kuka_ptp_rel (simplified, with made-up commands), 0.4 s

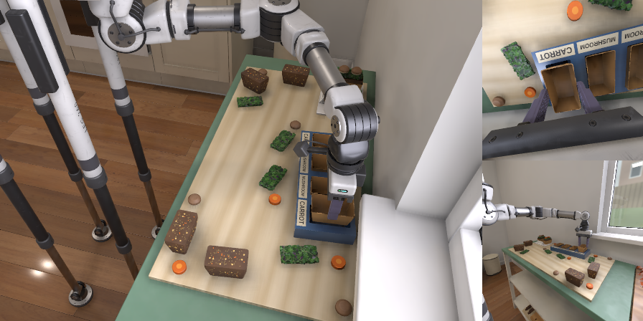R joints -7 93 96 84 86 85 111, 724 -328 895, 0 0 -100, 12 99 0, 52. Torso joints 653. Base. Camera 547 -847 1545, -3 70 -71, 100 4 0

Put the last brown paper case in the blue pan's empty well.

PTP_REL {A1 0.12, A2 -1.78, A3 1.39, A4 -0.48, A5 1.26, A6 -1.73, A7 0.29}
GRIP(50.4)
